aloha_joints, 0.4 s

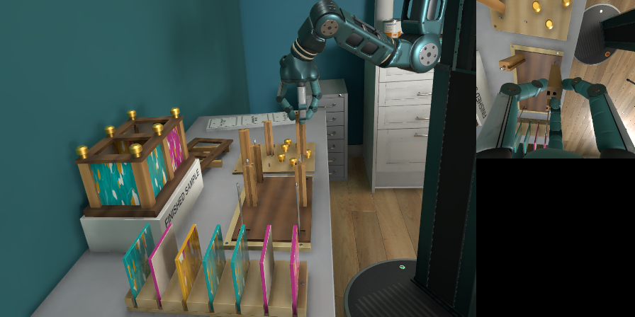R joints 4 0 122 -31 -93 -140, 393 -79 203, -1 -2 -100, -59 81 -1, 23, tips 0 -22 152, 17 10 152, -15 9 151. Torso joints 833. Base. Camera 853 766 525, -29 -87 -40, -93 36 -11
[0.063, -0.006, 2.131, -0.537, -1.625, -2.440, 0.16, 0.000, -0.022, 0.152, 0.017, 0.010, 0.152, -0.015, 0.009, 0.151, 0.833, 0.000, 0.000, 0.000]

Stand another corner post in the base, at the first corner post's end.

[0.063, -0.070, 1.913, -0.547, -1.381, -2.294, 0.05, 0.000, -0.013, 0.148, 0.009, 0.001, 0.147, -0.011, 0.004, 0.150, 0.833, 0.000, 0.000, 0.000]
